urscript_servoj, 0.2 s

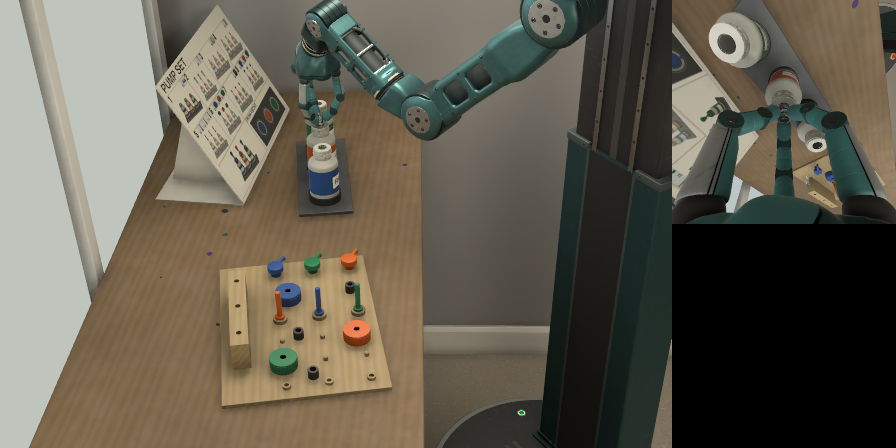R joints 69 38 87 -17 -89 -159, 246 -510 154, 0 0 -100, 8 100 0, 11, tips 0 -14 152, 12 7 152, -11 6 152. Torso joints 733. Base. Camera 1084 1072 1094, -40 -73 -56, -86 51 -5
servoj([1.1976, 0.6694, 1.5218, -0.2885, -1.5490, -2.7761])
rq_move(237)
set_thumb([0.000, -0.014, 0.152])
set_index([0.012, 0.007, 0.152])
set_middle([-0.011, 0.006, 0.152])
set_torso([0.733])
set_base([0.000, 0.000, 0.0000])

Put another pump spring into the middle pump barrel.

servoj([1.1977, 0.6659, 1.5191, -0.2884, -1.5419, -2.7730])
rq_move(255)
set_thumb([0.000, -0.006, 0.148])
set_index([0.002, 0.000, 0.146])
set_middle([-0.001, -0.001, 0.146])
set_base([0.000, 0.000, -0.0002])
